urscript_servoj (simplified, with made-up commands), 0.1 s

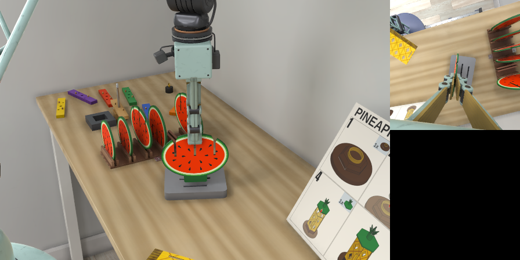R joints 49 44 110 0 26 -115, 507 -551 168, 0 0 -100, 92 -40 0, 4. Torso joints 244. Base. Camera -503 -76 737, 81 -38 -45, -44 -90 -2
servoj([0.8576, 0.7654, 1.9227, 0.0001, 0.4558, -2.0151])
rq_move(249)
set_torso([0.244])
set_base([0.000, 0.000, 0.0000])

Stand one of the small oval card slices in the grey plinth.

servoj([0.8592, 0.7653, 1.9352, 0.0081, 0.4299, -2.0239])
rq_move(255)
